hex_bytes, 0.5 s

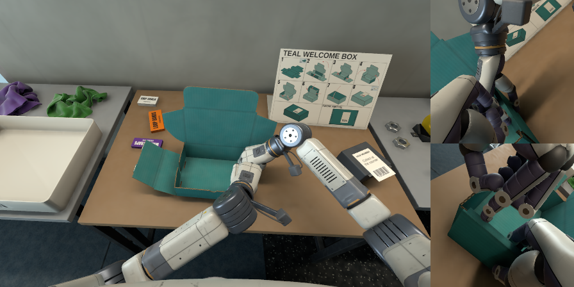R 124 633 360, 0 100 0, -100 0 -2, 5, tips 14 39 123, 21 59 125, 4 59 125, -12 56 120, -26 55 109. L 110 572 295, 11 96 27, -32 29 -90, 0, tips 21 -44 81, 17 -46 124, 6 -44 75, -10 -40 66, -22 -39 60. Base. Head 0 52. Camera 667, 0 79 62, 100 0 0

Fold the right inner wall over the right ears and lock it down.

800800800800800800FFF80C7FE8008008008008008008008008008007EC80F8017FB80F839800800800FFF800800800800800800800800800800800800800800800800800800800800
